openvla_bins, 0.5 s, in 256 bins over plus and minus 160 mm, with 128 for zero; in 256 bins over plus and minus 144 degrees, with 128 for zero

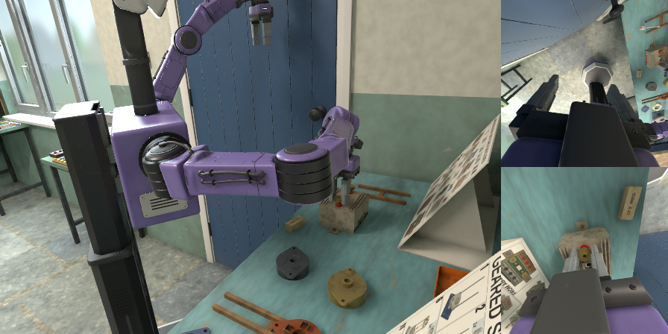R 246 84 932, 8 92 37, -81 -16 56, 25. L 42 -461 1234, 8 92 38, 34 33 -88, 94. Base. Camera 543, -8 -92 -37

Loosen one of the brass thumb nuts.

128 128 128 133 180 149 109 128 128 128 128 128 128 255 128 128 128
